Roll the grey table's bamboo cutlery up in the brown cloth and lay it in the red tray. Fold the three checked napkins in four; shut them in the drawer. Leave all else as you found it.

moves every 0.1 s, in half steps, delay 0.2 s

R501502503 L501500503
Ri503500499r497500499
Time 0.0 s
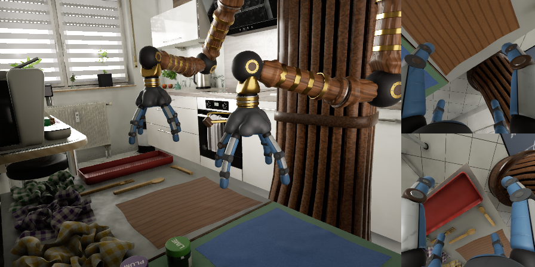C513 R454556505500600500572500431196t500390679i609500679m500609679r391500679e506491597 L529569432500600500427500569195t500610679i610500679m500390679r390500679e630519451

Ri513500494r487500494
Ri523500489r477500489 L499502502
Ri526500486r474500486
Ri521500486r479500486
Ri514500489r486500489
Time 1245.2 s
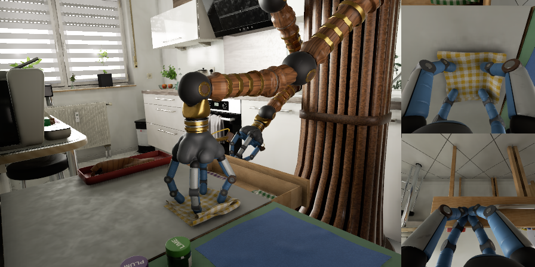C513 R534599548439564454506446416004t500488678i513500678m500511678r487500678e644502644 L495581416500600500599500486084t500552679i551500679m499448679r447500679e580502480

L525506526
L525506526r501500499
L525506526
L526506524
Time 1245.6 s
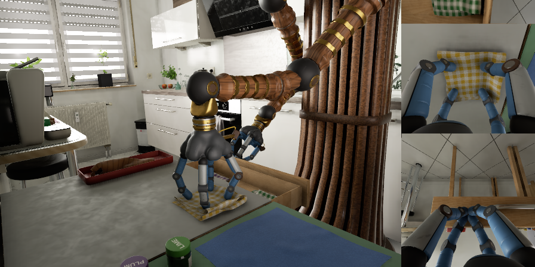C513 R534599548439564454506446416004t500488678i513500678m500511678r487500678e644502644 L500581421500600500599500486084t500552679i551500679m500448679r449501679e585507485

L526506524r499500500
L525506526
L525506526i503501500
L525506526r499499501
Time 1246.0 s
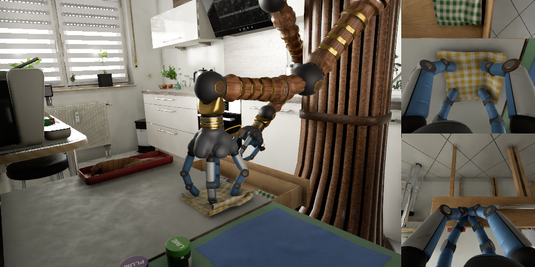C513 R534599548439564454506446416004t500488678i513500678m500511678r487500678e644502644 L505581426500600501599500486084t500552679i551500679m500448679r449501678e590512489

L525506526i503501501
L525506526
L524508521
L521508519m500500499
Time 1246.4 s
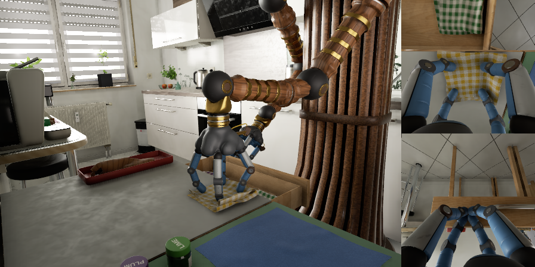C513 R534599548439564454506446416004t500488678i513500678m500511678r487500678e644502644 L510581431500600500599500486084t500552679i552500679m500448679r448500679e596516492

L517508516
L513508515r500501500
hold
Lm500500501r501502500
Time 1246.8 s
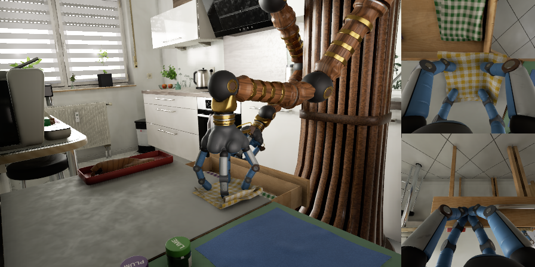C513 R534599548439564454506446416004t500488678i513500678m500511678r487500678e644502644 L513581435500600500599500486084t500552679i551500679m500449678r448499679e601519494

hold
hold
hold
L509506506i503500501
L512506509m500499500
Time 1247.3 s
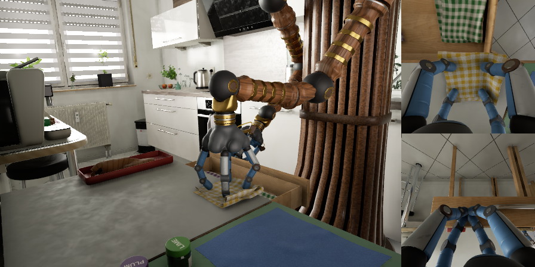C513 R534599548439564454506446416004t500488678i513500678m500511678r487500678e644502644 L514581435500600501599500486083t500552679i551500679m500449679r448500679e601519494

L509502506
L505496503i503501501
hold
Li501500500
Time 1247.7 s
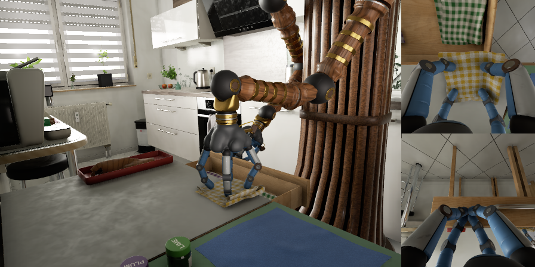C513 R534599548439564454506446416004t500488678i513500678m500511678r487500678e644502644 L515580436500600501599500486084t500552679i552500679m500448679r448501679e602520495

Li498500499r500499500
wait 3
L501492504497500503500
L503484505495500505500
L503478505494500507500
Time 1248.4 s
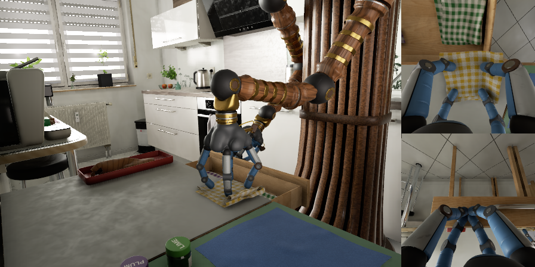C513 R534599548439564454506446416004t500488678i513500678m500511678r487500678e644502644 L515580436500600501599500486084t500552679i552500679m500448679r448500679e602520495

L505474505494500509500t500503500i503500500m500497500r497500500
L507476506492500510500t500509500i508500500m500492500r491500500
L509480508489502512500t500509500i509500500m500491500r490500500
L514488509489500514500
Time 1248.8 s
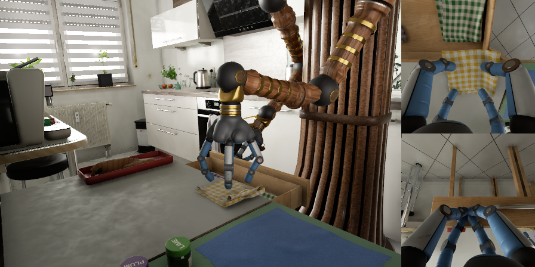C513 R534599548439564454506446416004t500488678i513500678m500511678r487500678e644502644 L516574436494600496599506486088t500554679i554500679m500446679r447500679e607522496

L519492514488500516500
L525494518486500517500t500501500
L527494518486500517500
L529496518488500516500
